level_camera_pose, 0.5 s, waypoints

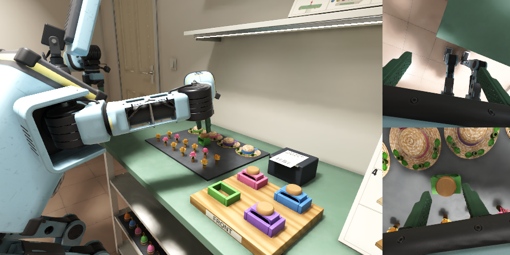R 57 319 978, 14 99 10, 61 0 -79, 52. L -453 202 1072, 0 100 0, 73 0 -69, 110. Base. Camera 407, 0 31 95, 100 0 0
R514580494514599510561500421052 L387550518500600500573500431110 B500500500

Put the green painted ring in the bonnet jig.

R515587495514598512563500422052
